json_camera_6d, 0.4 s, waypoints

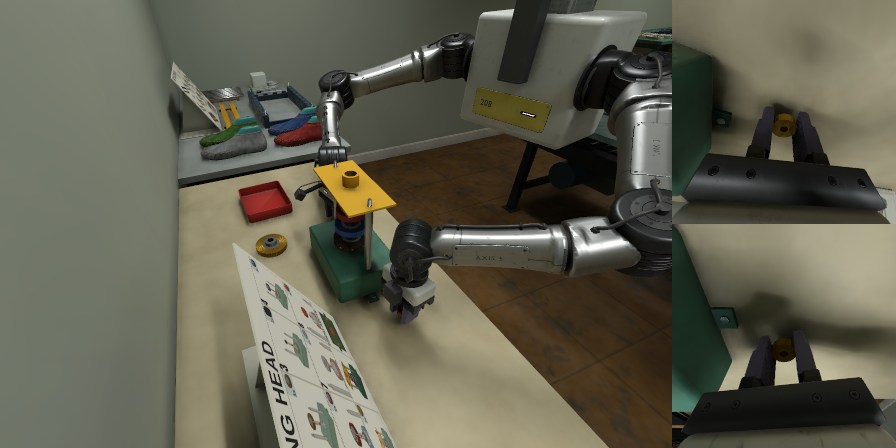R -2 -28 949, 4 80 60, -53 -49 69, 25. L 141 177 664, 4 80 60, 53 49 -69, 26. Base. Camera 572, -4 -80 -60
{"right": {"position": [-0.002, -0.028, 0.949], "rotation": [-0.845, 0.344, -0.409, -0.533, -0.489, 0.691], "gripper": 0.025}, "left": {"position": [0.141, 0.177, 0.664], "rotation": [0.845, -0.346, 0.409, 0.534, 0.488, -0.690], "gripper": 0.026}, "base": [0.000, 0.000, 0.000]}

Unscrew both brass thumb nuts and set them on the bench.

{"right": {"position": [-0.002, -0.016, 0.957], "rotation": [-0.851, 0.340, -0.400, -0.524, -0.493, 0.695], "gripper": 0.045}, "left": {"position": [0.142, 0.189, 0.672], "rotation": [0.853, -0.335, 0.401, 0.521, 0.494, -0.696], "gripper": 0.045}, "base": [0.000, 0.000, 0.000]}
